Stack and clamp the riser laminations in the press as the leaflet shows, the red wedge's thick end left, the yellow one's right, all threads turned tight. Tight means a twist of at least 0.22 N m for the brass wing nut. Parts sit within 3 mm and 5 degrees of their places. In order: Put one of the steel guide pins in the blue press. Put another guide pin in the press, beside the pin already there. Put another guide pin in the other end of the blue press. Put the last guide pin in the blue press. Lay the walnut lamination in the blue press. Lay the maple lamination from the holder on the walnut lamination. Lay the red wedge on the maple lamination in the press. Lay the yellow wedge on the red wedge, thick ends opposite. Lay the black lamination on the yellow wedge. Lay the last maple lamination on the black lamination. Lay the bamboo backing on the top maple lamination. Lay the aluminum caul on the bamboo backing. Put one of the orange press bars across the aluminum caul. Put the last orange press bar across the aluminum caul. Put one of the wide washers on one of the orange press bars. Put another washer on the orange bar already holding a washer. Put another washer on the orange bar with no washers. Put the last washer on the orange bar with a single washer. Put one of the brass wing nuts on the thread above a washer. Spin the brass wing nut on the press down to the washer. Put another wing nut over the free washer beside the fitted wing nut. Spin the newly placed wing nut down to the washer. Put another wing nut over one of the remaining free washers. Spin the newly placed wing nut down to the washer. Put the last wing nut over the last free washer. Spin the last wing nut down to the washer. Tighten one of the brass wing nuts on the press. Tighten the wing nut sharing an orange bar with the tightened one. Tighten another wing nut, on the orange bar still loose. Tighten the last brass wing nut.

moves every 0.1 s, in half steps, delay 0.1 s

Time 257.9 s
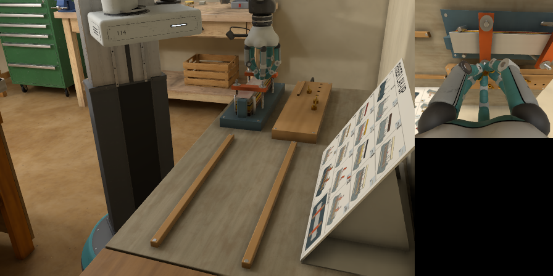C526 R537595550500600500596500529013t500490646i514496645m510515647r491513646l490497646e480449568

Rl511504494
Rm489488491r507492495
R498504500
R498510498
R498512498
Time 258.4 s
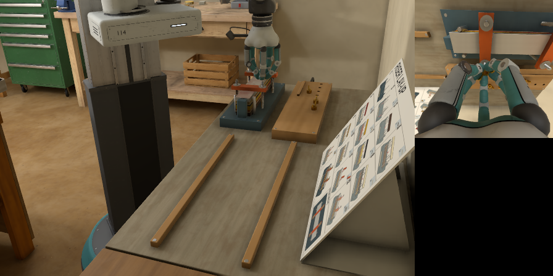C526 R537595550500600500596500529013t500490646i514496645m510515647r491513646l490496647e481449567

R496510500
hold
hold
hold
R498504500
R498510500
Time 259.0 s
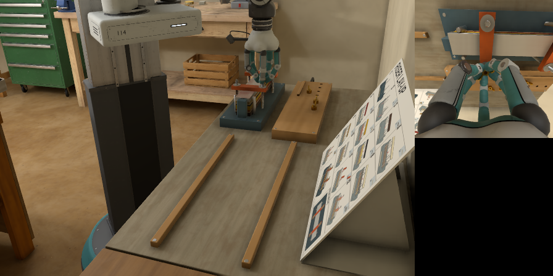C526 R537598550500600500596500529013t500490646i514496645m510515647r491513646l490496647e482450567

R498510502
R498508502
R498504500
Rl511503493
Rt500508496i497504498r508491494l513504492
